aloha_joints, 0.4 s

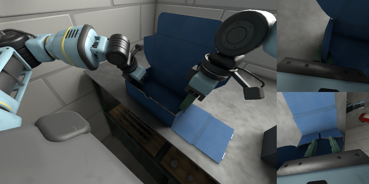R joints 149 6 -104 85 122 -75 171, 483 59 77, -5 16 -99, -99 13 7, 41. L joints 136 65 -98 123 72 -70 52, 537 283 21, 49 -8 -87, -16 -99 0, 9. Torso joints 297. Base. Head 37 44. Camera 209 49 342, 57 43 -70, 61 -80 0
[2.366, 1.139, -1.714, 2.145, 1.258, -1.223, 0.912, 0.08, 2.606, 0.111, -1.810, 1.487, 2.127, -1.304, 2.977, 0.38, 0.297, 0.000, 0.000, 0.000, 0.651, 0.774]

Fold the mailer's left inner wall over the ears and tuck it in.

[2.368, 1.134, -1.699, 2.144, 1.263, -1.239, 0.912, 0.16, 2.579, 0.108, -1.801, 1.454, 2.161, -1.336, 2.947, 0.40, 0.297, 0.000, 0.000, 0.000, 0.651, 0.774]
